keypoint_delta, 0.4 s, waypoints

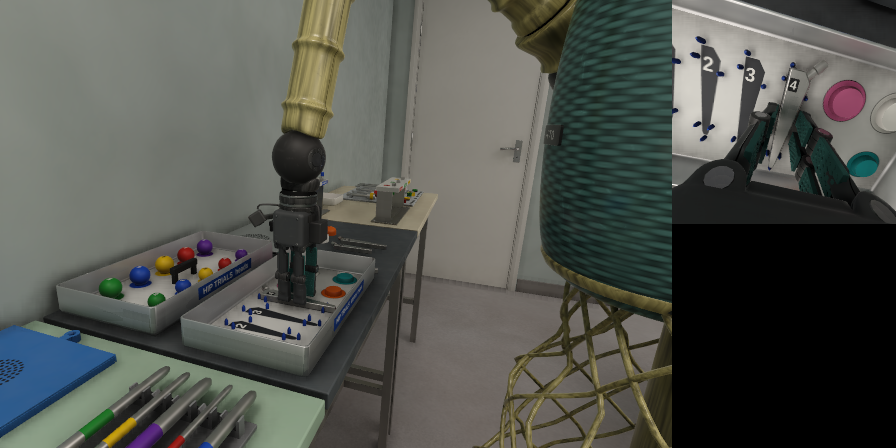R -58 286 634, 0 100 1, 37 -1 93, 26. Base. Camera 320, 1 25 97, 100 -4 0

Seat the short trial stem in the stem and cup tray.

R516441532503500500503500499 B500500500
